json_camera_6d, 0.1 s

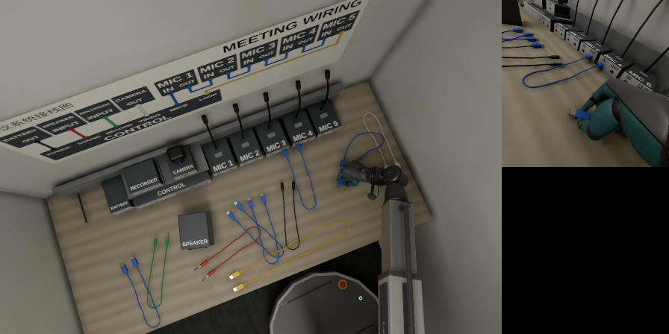R 355 57 1396, -21 43 88, -74 -66 14, 0, tips 14 37 121, 17 63 122, 7 32 72, -8 28 68, -17 29 62. Base. Camera 1404, 0 -18 -98
{"arm": {"position": [0.355, 0.057, 1.396], "rotation": [-0.640, 0.620, -0.454, -0.739, -0.658, 0.144], "gripper": 0.000, "thumb": [0.014, 0.037, 0.121], "index": [0.017, 0.063, 0.122], "middle": [0.007, 0.032, 0.072], "ring": [-0.008, 0.028, 0.068], "little": [-0.017, 0.029, 0.062]}, "base": [0.000, 0.000, 0.000]}

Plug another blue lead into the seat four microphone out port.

{"arm": {"position": [0.351, 0.052, 1.382], "rotation": [-0.709, 0.551, -0.441, -0.665, -0.731, 0.156], "gripper": 0.000, "thumb": [0.019, 0.063, 0.108], "index": [0.021, 0.034, 0.111], "middle": [0.007, 0.032, 0.072], "ring": [-0.008, 0.029, 0.065], "little": [-0.015, 0.030, 0.064]}, "base": [0.000, 0.000, 0.000]}
